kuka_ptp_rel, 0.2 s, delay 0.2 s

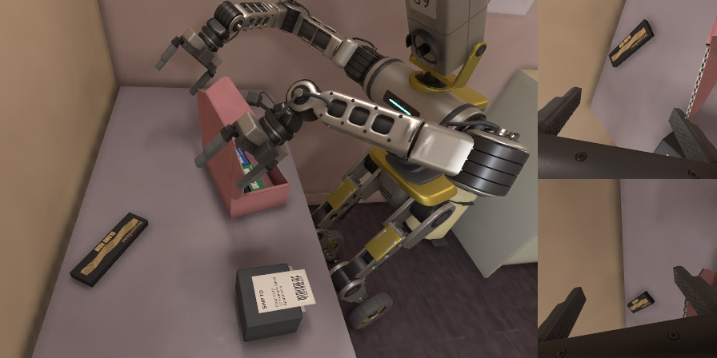R joints 117 68 -104 98 -101 59 124, 573 -360 239, 71 4 -71, -71 2 -71, 108. L joints 117 20 -106 89 74 -62 -19, 596 30 240, 70 -11 -71, -71 6 -71, 108. Torso joints 311. Base. Camera 775 459 676, -40 -60 -69, -88 46 12

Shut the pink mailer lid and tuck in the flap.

R: PTP_REL {A1 0.55, A2 2.05, A3 0.39, A4 4.31, A5 -1.26, A6 1.40, A7 2.32}
L: PTP_REL {A1 0.64, A2 0.34, A3 0.27, A4 3.43, A5 -0.90, A6 -1.27, A7 3.03}
